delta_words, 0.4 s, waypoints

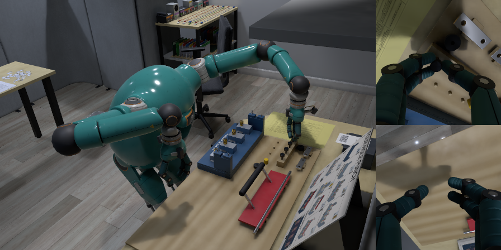R -91 709 845, -1 100 0, 77 1 63, 28, tips 0 -23 145, 12 22 146, -12 21 146. L 386 788 1158, 0 100 -1, 2 -1 -100, 8, tips 0 12 145, 12 -12 147, -12 -13 146. Base. Camera 852, -4 52 86, 100 7 0

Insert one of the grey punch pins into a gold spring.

R away 1 tipaway 0 open 1t500500500i500500500m500500500 L left 16 up 70 away 8 tipaway 0 close 8t500490496i500508497m500507497 B499500500
